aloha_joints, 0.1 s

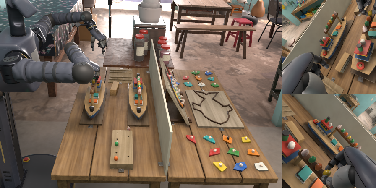R joints 96 22 -90 130 59 -94 96, 410 4 184, 2 -1 -100, 98 18 2, 3, tips 16 35 124, 16 60 125, 7 45 63, -10 43 56, -22 42 50. L joints 113 86 -97 122 102 -66 -4, 435 312 242, 0 0 -100, -77 64 0, 47, tips 15 -4 124, 15 -89 125, 7 -43 74, -10 -40 66, -21 -39 59. Torso joints 651. Camera 467 -1463 914, 13 87 -48, 99 -11 6
[1.974, 1.505, -1.692, 2.121, 1.781, -1.152, -0.068, 0.49, 0.015, -0.004, 0.124, 0.015, -0.089, 0.125, 0.007, -0.043, 0.074, -0.010, -0.040, 0.066, -0.021, -0.039, 0.059, 1.681, 0.381, -1.568, 2.263, 1.022, -1.632, 1.684, 0.03, 0.016, 0.035, 0.124, 0.016, 0.060, 0.125, 0.007, 0.045, 0.063, -0.010, 0.043, 0.056, -0.022, 0.042, 0.050, 0.651]

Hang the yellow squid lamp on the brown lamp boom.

[1.974, 1.504, -1.692, 2.121, 1.781, -1.152, -0.068, 0.48, 0.015, -0.004, 0.124, 0.015, -0.089, 0.125, 0.007, -0.043, 0.074, -0.010, -0.041, 0.065, -0.021, -0.039, 0.059, 1.672, 0.379, -1.579, 2.264, 1.007, -1.631, 1.687, 0.00, 0.018, 0.050, 0.119, 0.019, 0.045, 0.119, 0.007, 0.045, 0.063, -0.010, 0.043, 0.056, -0.022, 0.042, 0.050, 0.651]
